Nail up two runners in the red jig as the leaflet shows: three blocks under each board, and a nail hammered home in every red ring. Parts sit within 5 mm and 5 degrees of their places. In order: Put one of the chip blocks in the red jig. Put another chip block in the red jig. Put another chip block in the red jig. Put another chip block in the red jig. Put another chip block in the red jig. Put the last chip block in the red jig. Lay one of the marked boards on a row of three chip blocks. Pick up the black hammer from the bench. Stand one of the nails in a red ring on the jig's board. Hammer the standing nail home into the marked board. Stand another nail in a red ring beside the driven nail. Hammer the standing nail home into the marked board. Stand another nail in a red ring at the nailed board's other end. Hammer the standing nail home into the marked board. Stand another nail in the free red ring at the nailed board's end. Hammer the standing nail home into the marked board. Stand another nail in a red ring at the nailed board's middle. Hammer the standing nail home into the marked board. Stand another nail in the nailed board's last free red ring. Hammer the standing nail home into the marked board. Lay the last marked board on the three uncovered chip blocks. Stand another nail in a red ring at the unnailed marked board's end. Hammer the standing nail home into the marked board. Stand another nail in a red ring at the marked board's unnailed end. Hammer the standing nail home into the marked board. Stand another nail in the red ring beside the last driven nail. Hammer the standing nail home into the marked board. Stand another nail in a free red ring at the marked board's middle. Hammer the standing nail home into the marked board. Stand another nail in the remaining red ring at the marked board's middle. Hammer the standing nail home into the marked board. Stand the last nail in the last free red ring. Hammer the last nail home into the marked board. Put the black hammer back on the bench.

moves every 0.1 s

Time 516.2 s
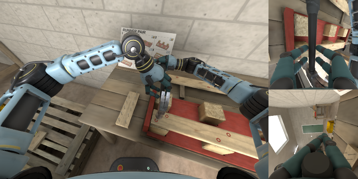C551 R523581370402502519501600495000t519522628i519531641m481510639r481487640e602566288 L529579314556582488581442487018t518513631i519479631m481477631r481514631e427553301 E500550

Rm500491498 Lr500496500
Lr500498500
Lt500488496i500516494m500514496r500486493
Lt500479490i500530486m500528488r500473484
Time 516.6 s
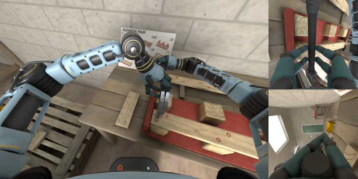C551 R523581370402502519501600495000t519522628i519531641m481511640r481487640e602566288 L529579314556582488581442488015t518512630i519480631m481479630r481511631e427553301 E500550

Lt500474486i500539478m500536481r500464475
Li500538478m500535481
Lt500477487r500466476
hold
Rm500488497
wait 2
Lt500488494i500521491m500519492r500481490
Lt500501500i500501500m500499500r500499500
Lt500502500i500498500m500498500r500502500
Lt500504500i500496500m500496500r500504500
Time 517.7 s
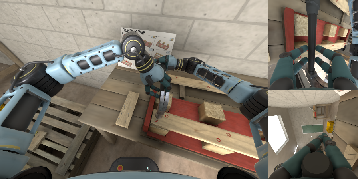C551 R523581370402502519501600495000t519522628i519531641m481509639r481487640e602566288 L529579314556582488581442487018t518513630i519479631m481478630r481512631e427553301 E500550

Rm500491498 Lt500512500i500491499m500490500r500514499
Lt500513501i500490500m500490501r500515500
Rm500491498 Lt500509501i500496500m500495501r500511500
Li500501500m500502500r500504500
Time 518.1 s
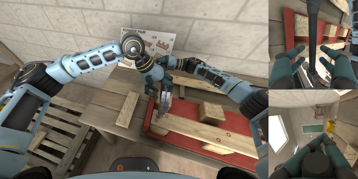C551 R523581370402502519501600495000t519522628i519531641m481511640r481487640e602566288 L529579314556582488581442487038t518525631i519471631m481470631r481526631e427553301 E500550

Lm500505500
Lm500504500
hold
hold
L497499500t500497500i500503500m500503500r500497500
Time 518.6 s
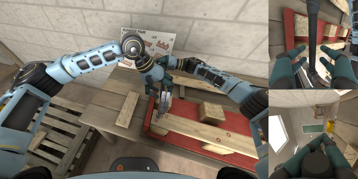C551 R523581370402502519501600495000t519522628i519531641m481511640r481487640e602566288 L529579314556582488581442487036t518526631i519473631m481474631r481526631e427553301 E500550

Rm500488497 L495498501500501500500t500493498i500510498m500509498r500490498
Lt500495499i500504500m500504500r500496500
Lt500496501i500504501m500504501r500496501
Lt500497501i500502501m500502501r500498501
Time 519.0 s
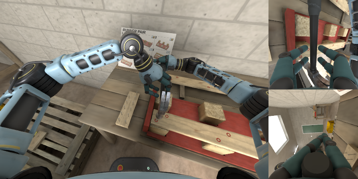C551 R523581370402502519501600495000t519522628i519531641m481509639r481487640e602566288 L528578315556582487581442487024t518520631i519479631m481480631r481520631e426553301 E500550

Lt500496501i500504501m500504501r500497501
Lt500495500i500505500m500505500r500495500
Lt500494500i500505500m500505500r500495500
Rm500491498 Lt500499500i500505500m500501500r500495500
Lt500494497i500508497m500509497r500493497
Lt500484493i500523489m500524489r500479490
